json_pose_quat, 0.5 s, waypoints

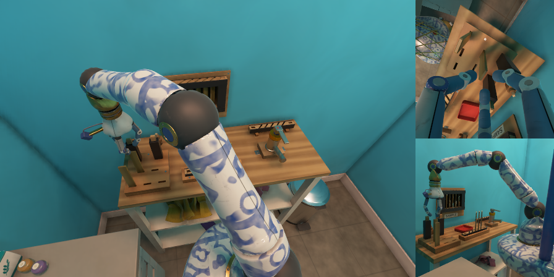R 495 332 189, 1 -1 -100, 100 -1 1, 29, tips 0 -22 147, 19 11 147, -19 11 146. Base. Camera 18 137 708, 66 -12 -74, -18 -98 0
{"arm": {"position": [0.495, 0.332, 0.189], "rotation": [0.005, 0.712, 0.702, 0.001], "gripper": 0.029, "thumb": [0.000, -0.022, 0.147], "index": [0.019, 0.011, 0.147], "middle": [-0.019, 0.011, 0.146]}, "base": [0.000, 0.000, 0.000]}

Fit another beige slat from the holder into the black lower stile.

{"arm": {"position": [0.497, 0.330, 0.152], "rotation": [0.003, 0.709, 0.706, 0.005], "middle": [-0.020, 0.011, 0.146]}}
